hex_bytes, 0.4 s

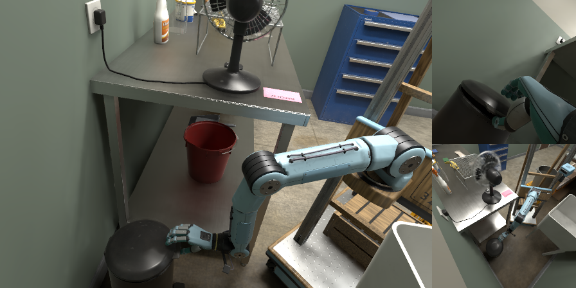R -39 912 602, -81 59 3, -59 -81 2, 53, tips 15 12 124, 21 80 126, 4 80 125, -12 81 122, -28 83 109. Camera 1300, 7 59 81, 99 -12 0

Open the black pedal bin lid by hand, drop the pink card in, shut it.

806B146BA8E380180277B7FD80C800800800800800800800800800800800800800
